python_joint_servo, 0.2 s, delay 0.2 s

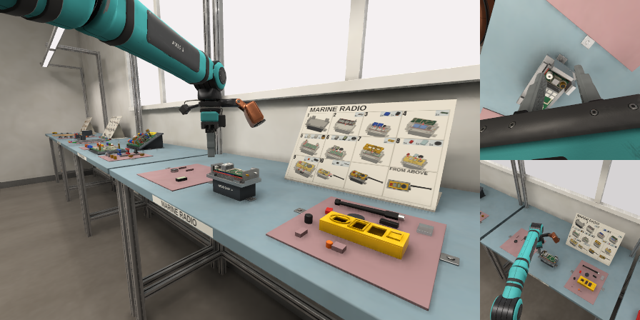R joints -29 8 90 -1 83 67, 653 321 115, 0 -1 -100, 62 78 -1, 44. Camera 277 -254 216, 64 75 -18, 76 -65 -1
arm.servo_j([-0.500, 0.132, 1.571, -0.009, 1.443, 1.170])
arm.gripper.move(0.044)

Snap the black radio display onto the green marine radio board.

arm.servo_j([-0.568, 0.151, 1.569, -0.001, 1.416, 0.471])
